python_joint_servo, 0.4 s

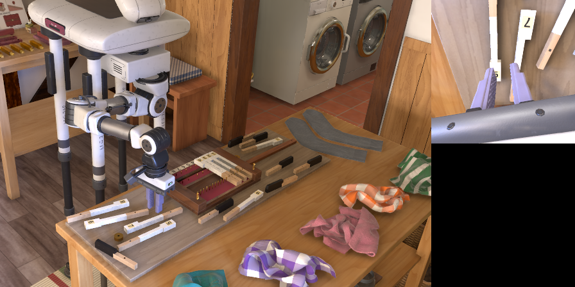R joints 83 103 -83 89 -76 98 89, 670 -330 104, -1 1 -100, -99 -15 1, 22. Torso joints 578. Base. Camera 1625 -1131 1043, -58 64 -50, 71 70 7
arm.servo_j([1.457, 1.801, -1.446, 1.556, -1.330, 1.702, 1.545])
arm.gripper.move(0.022)
torso.move(0.578)
base.move(0.000, 0.000, 0.000)

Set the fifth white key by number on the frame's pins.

arm.servo_j([1.429, 1.770, -1.520, 1.397, -1.382, 1.661, 1.630])
